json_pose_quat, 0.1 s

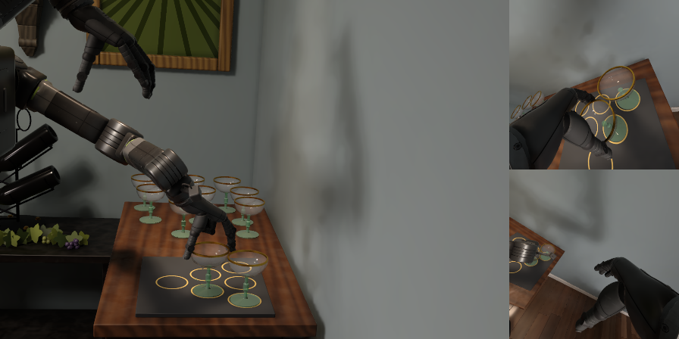R 373 -293 501, 0 0 -100, 100 0 0, 96, tips 15 -12 123, 21 106 124, 4 106 125, -13 107 122, -28 104 102. L 549 -31 111, 1 1 -100, -87 -50 -1, 96, tips 15 9 124, 24 -104 125, 6 -103 126, -10 -42 58, -22 -41 52. Camera 559 -1388 641, 6 97 -24, 100 -4 6
{"right": {"position": [0.373, -0.293, 0.501], "rotation": [0.000, 0.707, 0.707, 0.000], "gripper": 0.096, "thumb": [0.015, -0.012, 0.123], "index": [0.021, 0.106, 0.124], "middle": [0.004, 0.106, 0.125], "ring": [-0.013, 0.107, 0.122], "little": [-0.028, 0.104, 0.102]}, "left": {"position": [0.549, -0.031, 0.111], "rotation": [0.007, -0.866, 0.501, 0.000], "gripper": 0.096, "thumb": [0.015, 0.009, 0.124], "index": [0.024, -0.104, 0.125], "middle": [0.006, -0.103, 0.126], "ring": [-0.010, -0.042, 0.058], "little": [-0.022, -0.041, 0.052]}}

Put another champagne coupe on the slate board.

{"right": {"position": [0.373, -0.292, 0.501]}, "left": {"position": [0.547, -0.018, 0.132], "rotation": [0.000, -0.863, 0.505, 0.001], "thumb": [0.015, 0.011, 0.124], "index": [0.024, -0.105, 0.124], "middle": [0.006, -0.106, 0.125], "ring": [-0.010, -0.040, 0.062], "little": [-0.021, -0.040, 0.056]}}
